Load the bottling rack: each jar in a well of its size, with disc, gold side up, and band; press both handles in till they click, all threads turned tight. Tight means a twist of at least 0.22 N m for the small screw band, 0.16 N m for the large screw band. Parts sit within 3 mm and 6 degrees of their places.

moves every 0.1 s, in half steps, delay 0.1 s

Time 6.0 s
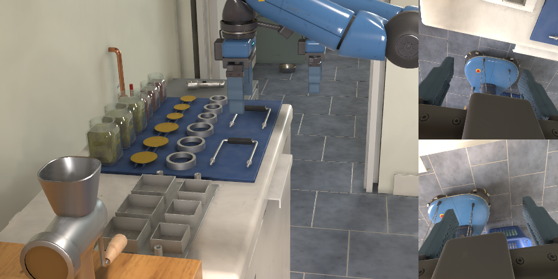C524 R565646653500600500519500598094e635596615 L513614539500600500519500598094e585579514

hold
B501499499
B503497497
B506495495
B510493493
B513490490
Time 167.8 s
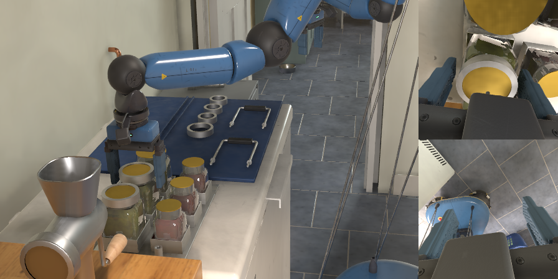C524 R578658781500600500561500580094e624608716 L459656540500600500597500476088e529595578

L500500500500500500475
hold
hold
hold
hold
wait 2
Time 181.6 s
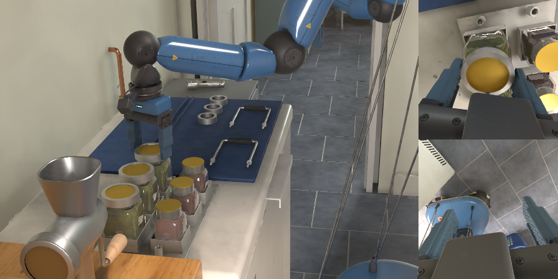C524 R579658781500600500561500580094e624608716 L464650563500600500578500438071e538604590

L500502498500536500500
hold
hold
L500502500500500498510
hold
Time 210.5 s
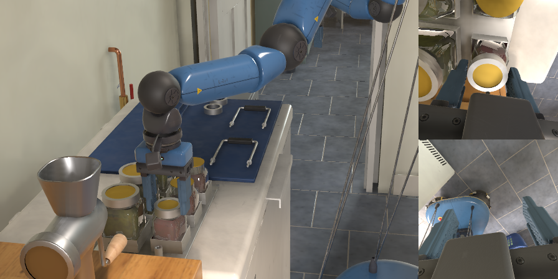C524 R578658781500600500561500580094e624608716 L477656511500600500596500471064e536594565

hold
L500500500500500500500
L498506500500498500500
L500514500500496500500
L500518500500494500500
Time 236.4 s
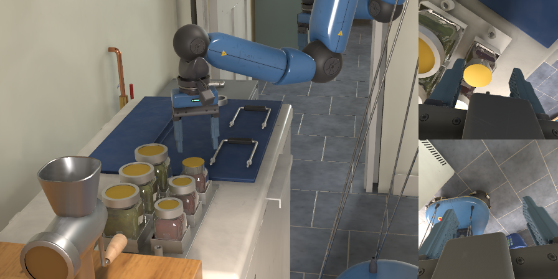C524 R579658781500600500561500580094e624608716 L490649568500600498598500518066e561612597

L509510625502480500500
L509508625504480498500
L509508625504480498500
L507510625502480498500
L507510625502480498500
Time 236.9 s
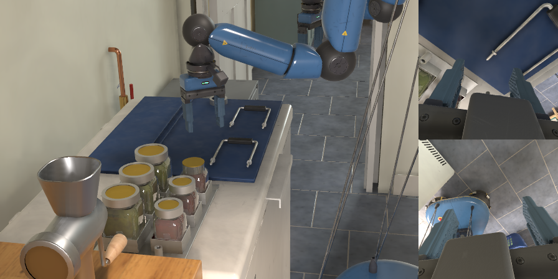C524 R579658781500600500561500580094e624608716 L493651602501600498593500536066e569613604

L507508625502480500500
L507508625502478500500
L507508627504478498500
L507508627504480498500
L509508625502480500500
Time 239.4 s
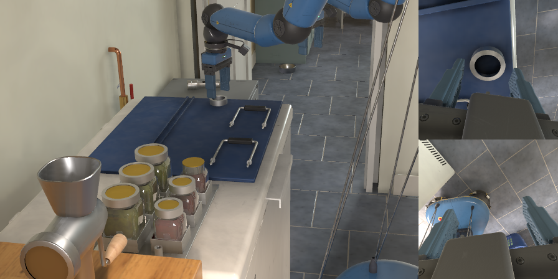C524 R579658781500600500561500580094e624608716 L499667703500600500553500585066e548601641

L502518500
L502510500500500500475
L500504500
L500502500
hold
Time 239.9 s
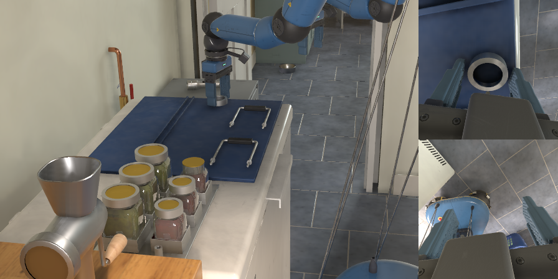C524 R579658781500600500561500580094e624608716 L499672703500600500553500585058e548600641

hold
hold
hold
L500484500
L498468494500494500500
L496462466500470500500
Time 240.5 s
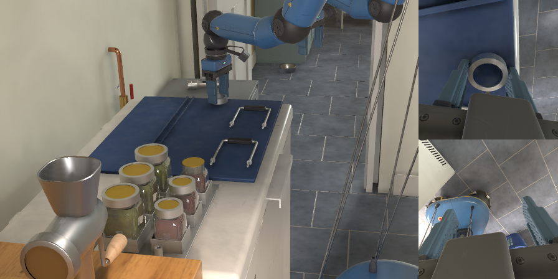C524 R579658781500600500561500580094e624608716 L499670703500600500552500585053e548600641

L496462434500442500500
L493468407500422500500
L490476389500412498500
L489482381498408498500
L489484379498408500500
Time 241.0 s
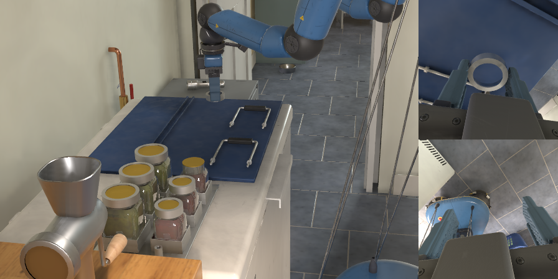C524 R579658781500600500561500580094e624608716 L497661681501600501490499599053e554607627

L489484377498410500500
L489484377498410500500
L489484377498408500500
L489484375498408500500
L489484375498408500500
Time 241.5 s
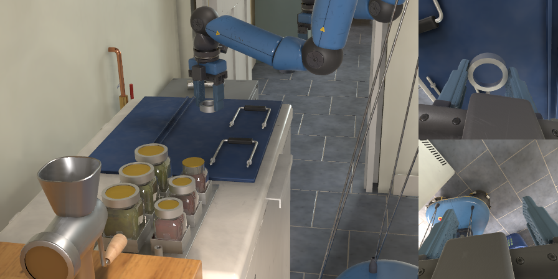C524 R579658781500600500561500580094e624608716 L494657647501600501417500556053e563612612

L489484377498408500500
L489484377496408502500
L491484375496410502500
L489484377498410502500
L489484375498408502500
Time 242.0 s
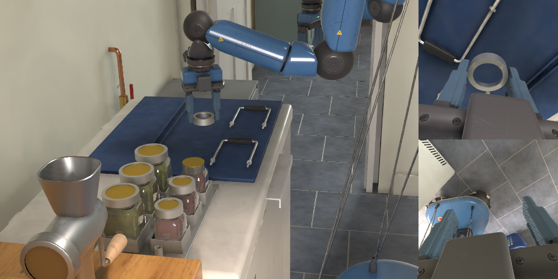C524 R579658781500600500561500580094e624608716 L491652613499600500404499472053e568613605

L489484375498408504500
L489484375498408504500
L489486377498408502500
L491488379498408502500
L492494385500410500500
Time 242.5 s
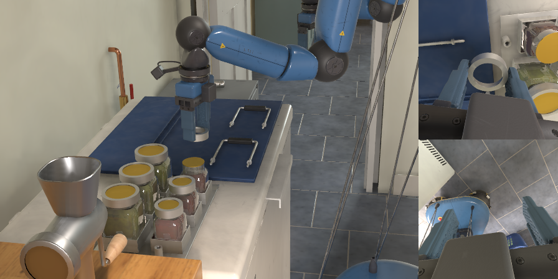C524 R579658781500600500561500580094e624608716 L488648579498600499461498408053e564613601

L494502395502414498500
L496506424502434496500
L499508454502456498500
L499504478500478500500
hold
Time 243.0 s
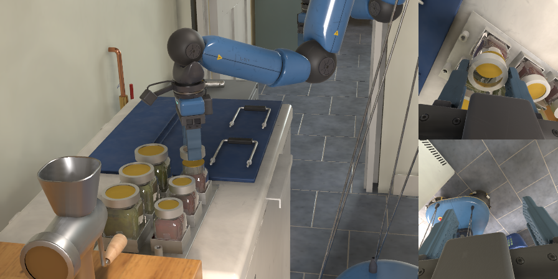C524 R579658781500600500561500580094e624608716 L487649558500600500521500402053e556611593

hold
hold
L500510498
L500522498
L500524498
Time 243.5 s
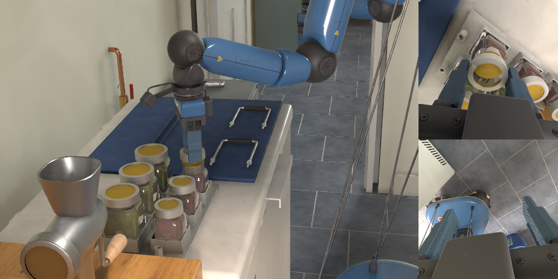C524 R579658781500600500561500580094e624608716 L487650558500600500522500402053e556610593

L500522500500504500500
L502514500500530500500
L502508500500558500500
L500504500500582500500
L500504498500598500500
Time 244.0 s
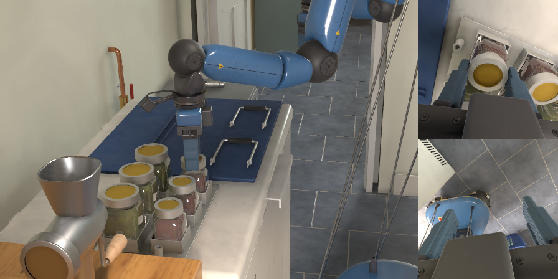C524 R579658781500600500561500580094e624608716 L487654558500600500491500400053e557611593

L500504498500606500500
L500504498500606500500
L500504498500606500500
L500504498500606500500
L500504498500606500500
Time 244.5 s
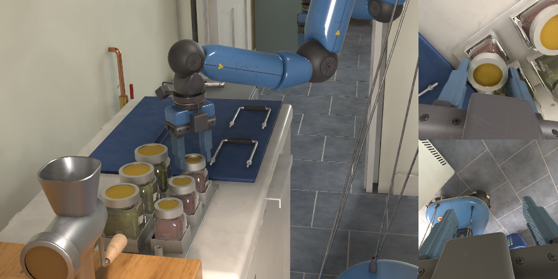C524 R579658781500600500561500580094e624608716 L487654558500600500411500455053e557611593

L500504498500606500500
L500504498500606500500
L500504498500606500500
L498504498500606500500
L498504498500606500500
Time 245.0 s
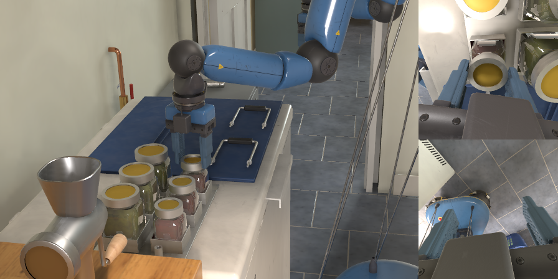C524 R579658781500600500561500580094e624608716 L487655558500600500415500552053e557611593

L498504498500606500500
L498504498500606502500
L498504498500604502500
L500504500500606500500
L500504500500606500500
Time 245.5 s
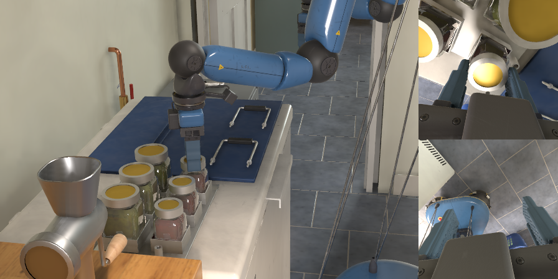C524 R579658781500600500561500580094e624608716 L487655558500600500499500600053e557611593

L500504500500606500500
L500504498500606500500
L500504500500606500500
L500504500500606500500
L500504500500606500500
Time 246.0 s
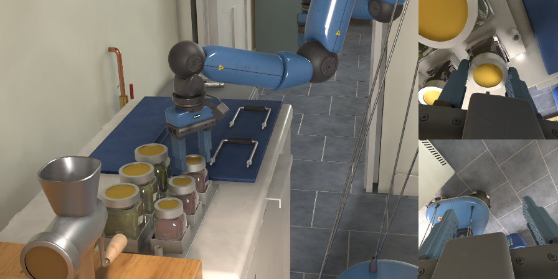C524 R579658781500600500561500580094e624608716 L487655558500600500585500553053e557611593

L500504500498606500500
L500504500498606500500
L500504500500606500500
L500504500500602500500
L500504500500586500500
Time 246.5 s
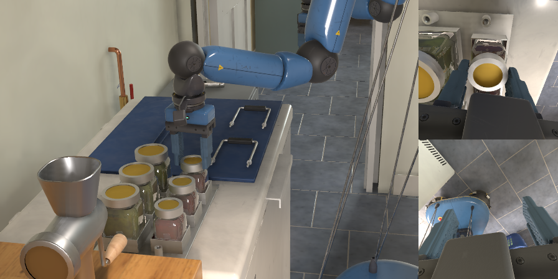C524 R579658781500600500561500580094e624608716 L487655558500600500590500456053e557611593

L500504500500566500500
L502504500500538500500
hold
hold
L500504498500500498510
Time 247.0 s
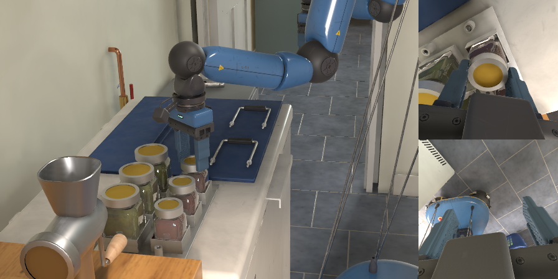C524 R579658781500600500561500580094e624608716 L487655558500600500565500424053e557611593

hold
L500504500500500500500
hold
L500500500500496500500
L500498500500472500500
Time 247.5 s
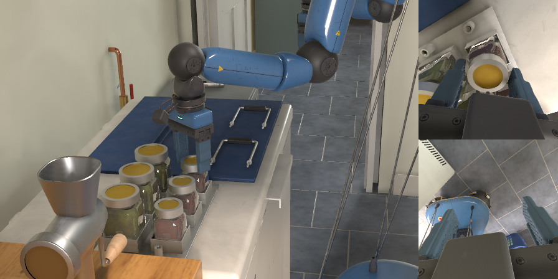C524 R579658781500600500561500580094e624608716 L487656558500600500565500424063e557611593

L500498500500444500500
L500498500500420500500
L500500500500402500500
L500500500500394500500
L500500500500394500500
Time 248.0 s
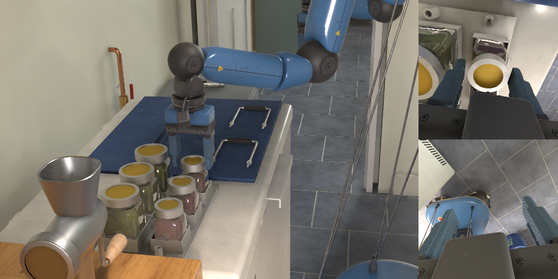C524 R579658781500600500561500580094e624608716 L486656558500600500599500484063e557611593

L500498498500394500500
L500498500500394500500
L500498500500392500500
L502500500500392500500
L500500500500394500500
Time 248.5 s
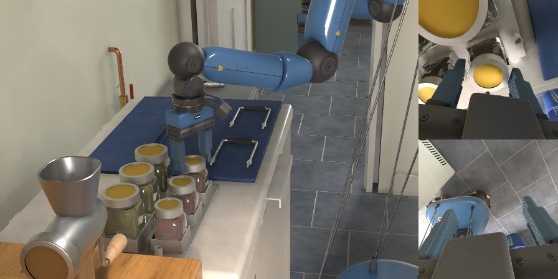C524 R579658781500600500561500580094e624608716 L486656558500600500564500577063e557611593

L500500500500394500500
L500498498500394500500
L500498498500392500500
L500498500500392500500
L500500500502394500500
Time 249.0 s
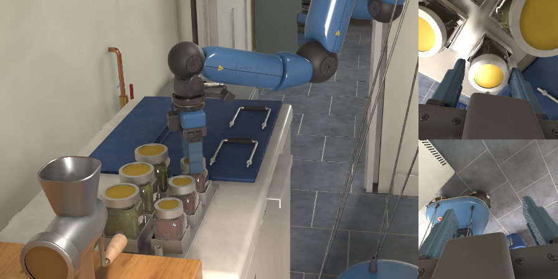C524 R579658781500600500561500580094e624608716 L486655558500600500467500594063e557611593

L502500500500394500500
L502498500500396500500
L500498500500412500500
L500500500500432500478
L500500500500462500500
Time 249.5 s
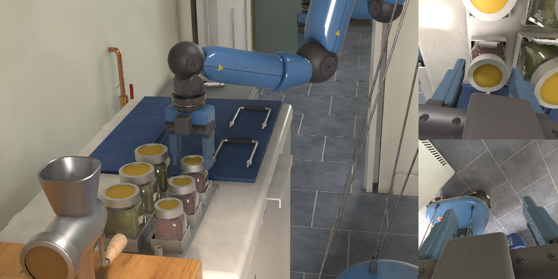C524 R579658781500600500561500580094e624608716 L487655558500600500404500530063e557611593

hold
hold
hold
hold
L500500500500504500500
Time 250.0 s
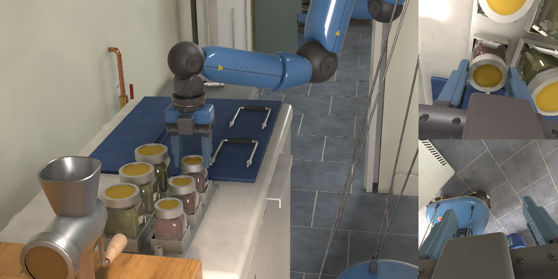C524 R579658781500600500561500580094e624608716 L487655558500600500402500519054e557611593

L500500500500524500500
L500500500500548500500
L500500500500572500500
L500500500500590500500
L500500500500598500500
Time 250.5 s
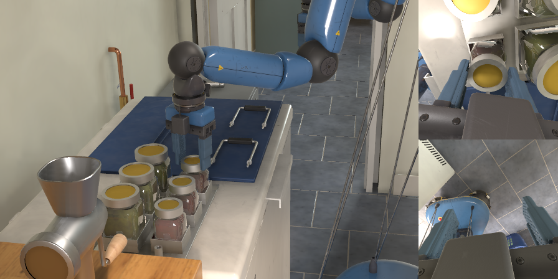C524 R579658781500600500561500580094e624608716 L487655558500600500420500560053e557611593

L500500500500600500500
L500500500500600500500
L500500498500600500500
L500500498500600500500
L500500498500598500500
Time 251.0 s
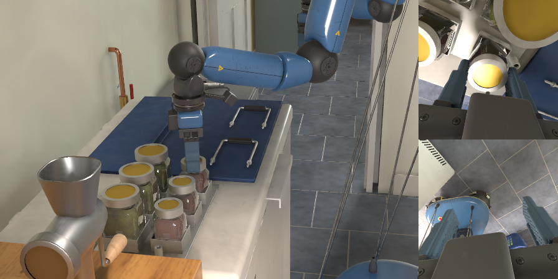C524 R579658781500600500561500580094e624608716 L486656558500600500503500600053e557611593

L500500498500598500500
L500500498500598500500
L500500498498588500500
L500500498498574500500
L500500496500562500500
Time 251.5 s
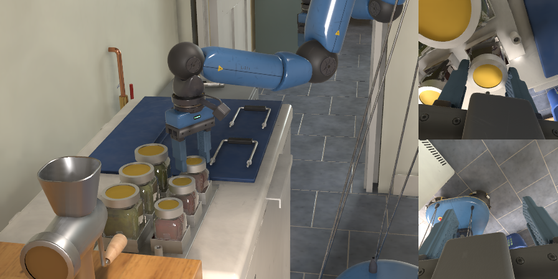C524 R579658781500600500561500580094e624608716 L487656558500600500580499560053e557611593

L500500496500554500500
L498500498500552502500
L498500500500550502500
L498500500500552500500
L498500500500554500500
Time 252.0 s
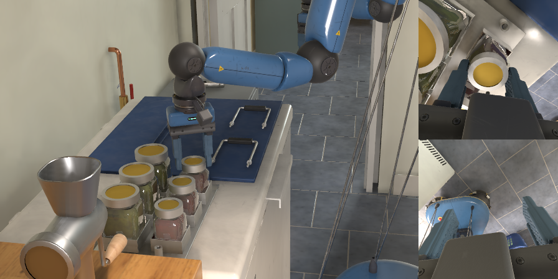C524 R579658781500600500560500580094e624608716 L487656558500600500599500515053e557611593

L498500500500548500500
L500500500500540500500
L500500500500530500500
L500500500500516500500
L500500500500510500500
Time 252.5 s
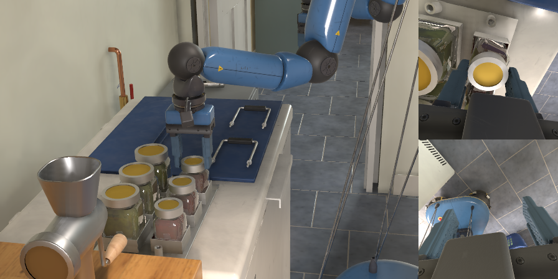C524 R579658781500600500561500580094e624608716 L487656558501600500598500480054e557611593

L500500500500508500500
L500500500500506500500
hold
hold
L500500500500502500517
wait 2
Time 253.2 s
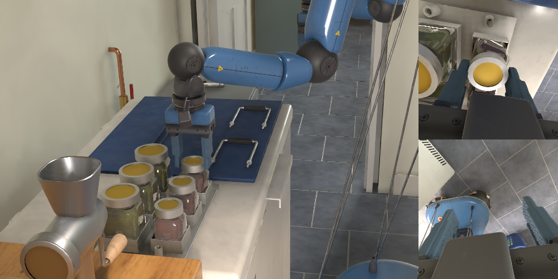C524 R579658781500600500561500580094e624608716 L487656558500600500597500476053e557611593

hold
hold
hold
L500504500
L500514500
L500520500
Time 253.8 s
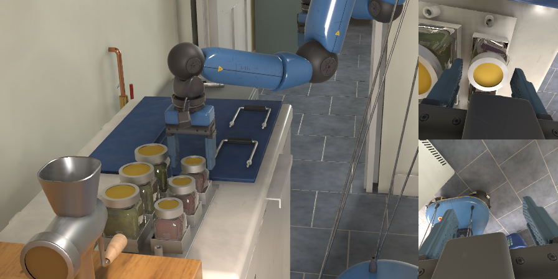C524 R579658781500600500561500580094e624608716 L487656558501600500597500476070e557611593

L500522500
L500518500
L500512500
L500506500
hold
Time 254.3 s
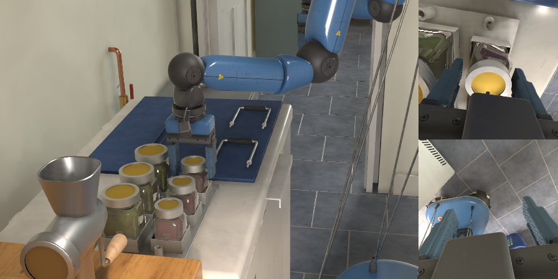C524 R579658781500600500561500580094e624608716 L487661558501600500597499476070e557611594

hold
L500498498500500502475
hold
L500500500500500500500
hold
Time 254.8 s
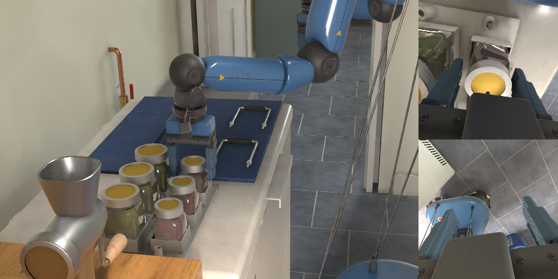C524 R579658781500600500561500580094e624608716 L487662558500600500597500476065e558611594

hold
hold
L500500500500498500500
L500500500500492500500
L500500500500486500500
L500500500500482500500
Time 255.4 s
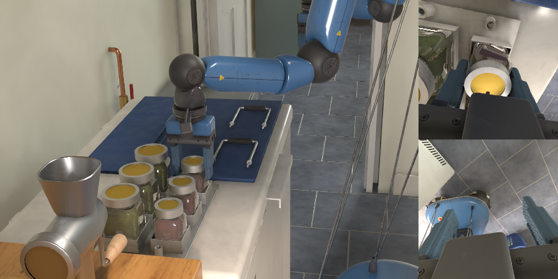C524 R579658781500600500561500580094e624608716 L487662558500600500598500480057e558611594

L500500500500482500500
L500500500500482500500
L500500500500484500500
L500500500500490500500
hold
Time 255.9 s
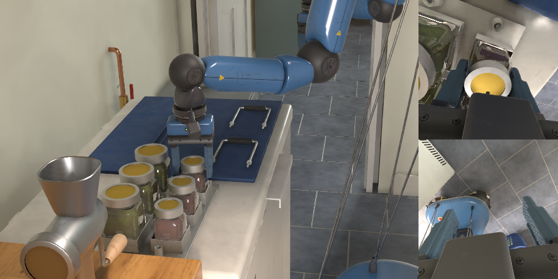C524 R579658781500600500561500580094e624608716 L487662558500600500600500495057e558611594

hold
L500500500500500500513
hold
hold
hold
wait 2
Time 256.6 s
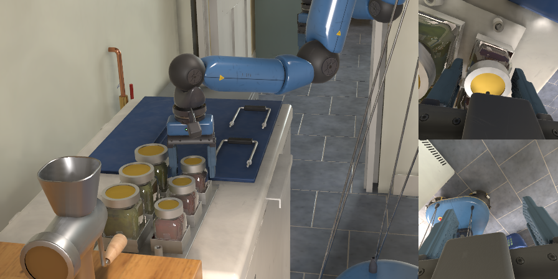C524 R579658781500600500561500580094e624608716 L487662558500600500600500496070e557611594

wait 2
L500482500
L502462502500500500465
L505448510500506500500
L510446529500514502500
L520462565502526504500
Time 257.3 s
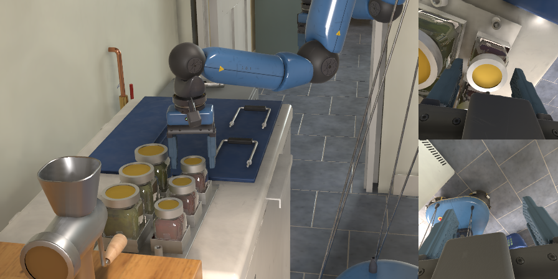C524 R579658781500600500561500580094e624608716 L487654559500600500600500494070e557611594

L531480600504540504500
L533496618504546502500
L533504624502546500500
L533508626502546498500
L533510624504546496500
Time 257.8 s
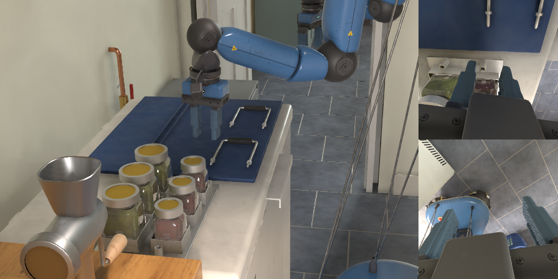C524 R579658781500600500561500580094e624608716 L495649585497600502592503460035e571614602

L533512624504546496500
L535510624504546496500
L535510624504548496500
L535510624506548494500
L535510624506548494500
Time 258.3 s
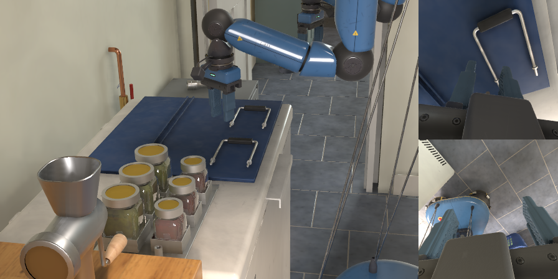C524 R579658781500600500561500580094e624608716 L504652620502600504565502424035e579614604

L533510624504548494500
L535508624504546494500
L535508624504546494500
L535508624502548494500
L535510622500548492500
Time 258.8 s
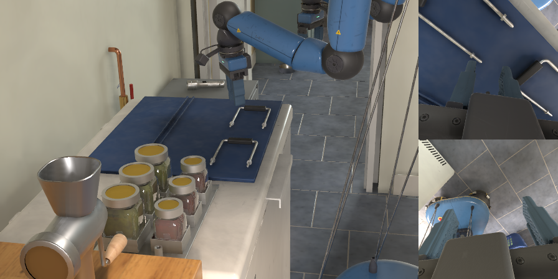C524 R579658781500600500561500580094e624608716 L514654654509600504526502403035e573614607

L536510616501548490500
L534512606499546490500
L526510578498534494500
L515508547500522496500
L509504521
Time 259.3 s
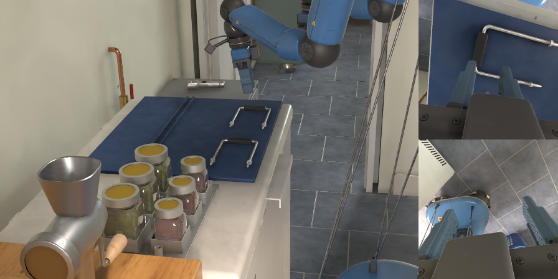C524 R579658781500600500561500580094e624608716 L522657683516599497484499401035e563611623

L502500506502504500500
L500500500
hold
L502502500
L502516500
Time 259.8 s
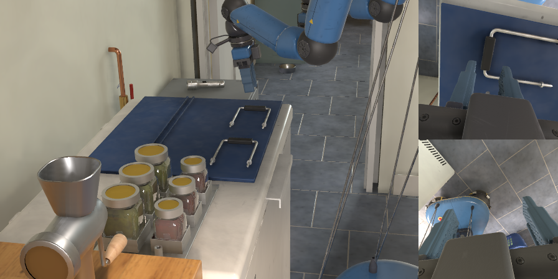C524 R579658781500600500561500580094e624608716 L523657685517599496479500402035e562610625

L504532498
L508542496
L510546497
L508542498500500500500
L506534498
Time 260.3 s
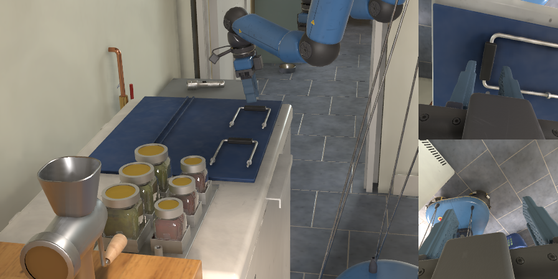C524 R579658781500600500561500580094e624608716 L525667685517599496479500402035e563611623

L504522500
L502512500500500500472
L500506500
hold
hold
